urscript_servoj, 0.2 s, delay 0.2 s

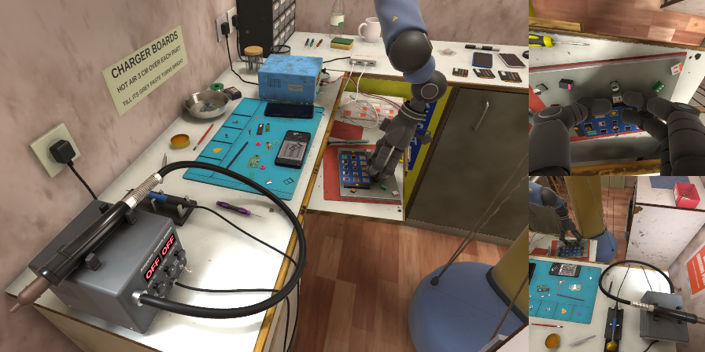R joints 64 63 -115 130 -46 -56 84, 450 -335 786, 31 -7 -95, 55 83 12, 14, tips 0 -19 159, 15 17 160, -15 18 160. Torso joints 853. Base. Camera 943 228 1382, -21 -72 -66, -95 31 -4
servoj([1.1124, 1.1006, -2.0073, 2.2741, -0.7958, -0.9841, 1.4699])
rq_move(231)
set_thumb([0.000, -0.019, 0.159])
set_index([0.015, 0.017, 0.160])
set_middle([-0.015, 0.018, 0.160])
set_torso([0.853])
set_base([0.000, 0.000, 0.0000])

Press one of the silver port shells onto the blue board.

servoj([1.1095, 1.1004, -2.0068, 2.2707, -0.7880, -0.9834, 1.4625])
rq_move(234)
set_thumb([0.000, -0.017, 0.159])
set_index([0.015, 0.015, 0.160])
set_middle([-0.015, 0.016, 0.160])
set_base([0.000, 0.000, 0.0003])
